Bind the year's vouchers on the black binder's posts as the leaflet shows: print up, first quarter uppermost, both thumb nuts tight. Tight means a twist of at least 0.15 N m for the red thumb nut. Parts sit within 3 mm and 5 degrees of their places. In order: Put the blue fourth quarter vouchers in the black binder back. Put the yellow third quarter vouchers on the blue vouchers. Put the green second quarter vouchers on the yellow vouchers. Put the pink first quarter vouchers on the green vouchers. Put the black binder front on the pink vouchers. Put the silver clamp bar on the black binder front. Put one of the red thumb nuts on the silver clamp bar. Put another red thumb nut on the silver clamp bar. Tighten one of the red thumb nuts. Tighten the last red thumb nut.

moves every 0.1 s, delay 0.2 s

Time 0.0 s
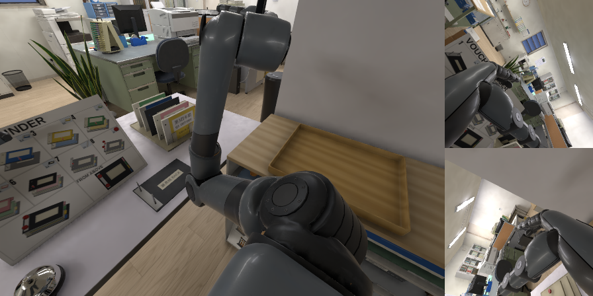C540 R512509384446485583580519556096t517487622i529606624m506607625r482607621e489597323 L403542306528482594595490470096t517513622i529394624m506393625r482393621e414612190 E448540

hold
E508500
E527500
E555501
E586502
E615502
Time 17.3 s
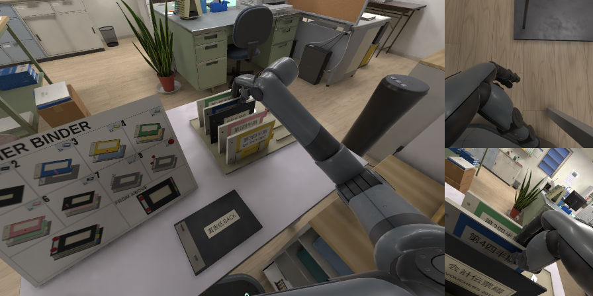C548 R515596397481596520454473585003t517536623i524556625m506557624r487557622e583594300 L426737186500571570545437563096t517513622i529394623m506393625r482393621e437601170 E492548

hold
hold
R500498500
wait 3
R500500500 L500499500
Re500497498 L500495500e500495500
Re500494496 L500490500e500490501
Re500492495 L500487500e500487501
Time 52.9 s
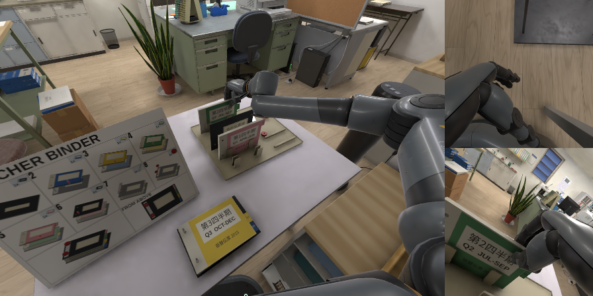C548 R508604410479594527456466583004t516536623i524557624m506557625r486558621e590553311 L425737186500571570545437563096t517513622i529394623m506393625r482393621e437601170 E492548

R499454501496500497500e493461500
R498449499493501496500
R496451493490501494500
R490456483485500491500
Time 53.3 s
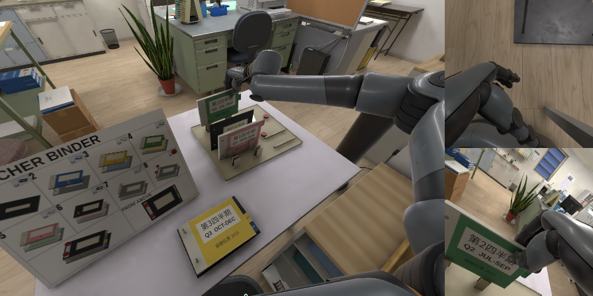C548 R508590410481595523455470584004t516536623i524557624m506557625r486558621e588541311 L425737186500571570545437563096t517513622i529394623m506393625r482393621e437601170 E492548

R485463475480499489500
R483470468477498488500
R485478463477499487500
R487486458477499487500
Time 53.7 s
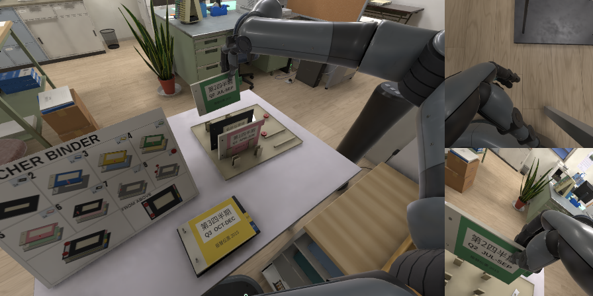C548 R505571403493600502453495588003t516536623i524556624m506556624r487556620e579527312 L425736186500571570545437563096t517513622i529394623m506393625r482393621e437601169 E492548

R489494455477499488500e474488502
R492504453477500488500e479492502
R494511452478500488500e485497502
R495517452480499488500
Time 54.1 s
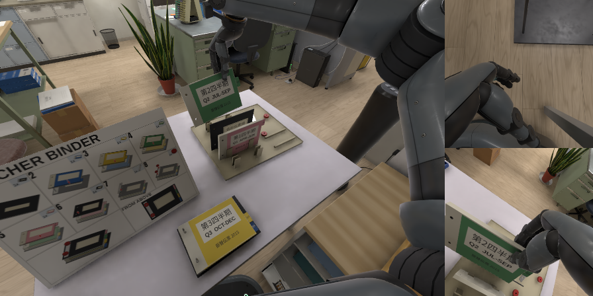C548 R500565383511594468453533582003t516536623i524556624m506556624r487556620e568521313 L426736186500571570545437563096t517513622i529394623m506393625r482393621e437601169 E492548

R497522452481499489500t505529487m500490495r500499500
R498526453482500491500
R499529453483500491500e501507502
R501531454485500491500e501507503
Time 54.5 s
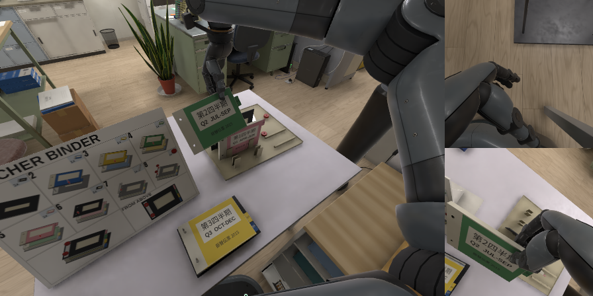C548 R498571361526577442460563567003t516536623i524556624m506555624r487555620e564521314 L426737186500571570545437563096t517513622i529394623m506393625r482393621e437601169 E492548

R501533454486500492500m500491496r500498499e501510504
R502535455486500493500e502513504
R502534457486500493500e500516505
R503535458487500493500e499516505
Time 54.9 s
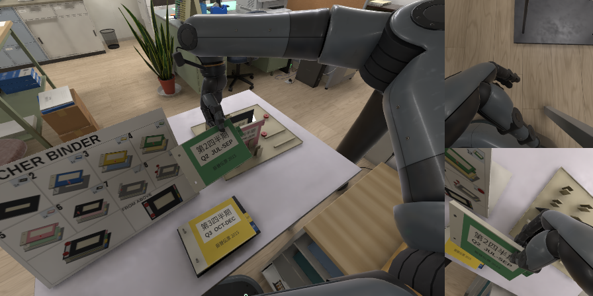C548 R498584340535558427469581550003t517536624i524556624m506555624r487555620e565524315 L426737186501571570545437563096t517513622i529394623m506393625r482393621e437601170 E492548

R503537456488500494500e499517505
R503537457488500494500e497518505
R503534461489500495500
R502520476494500497500
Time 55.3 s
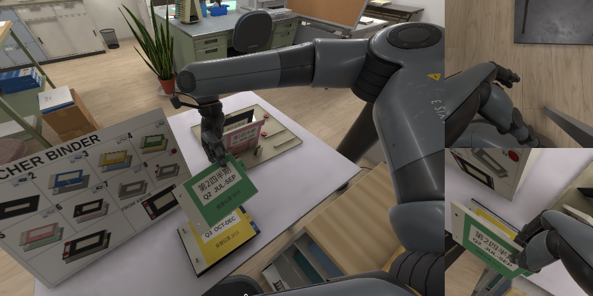C548 R499599320541539417478592533003t517536624i524557624m506555624r487554619e565531317 L426737186500571570545437563096t517513622i529394623m506393625r482393621e437601170 E492548

R500507492498500499500
hold
hold
R500505500495502498500
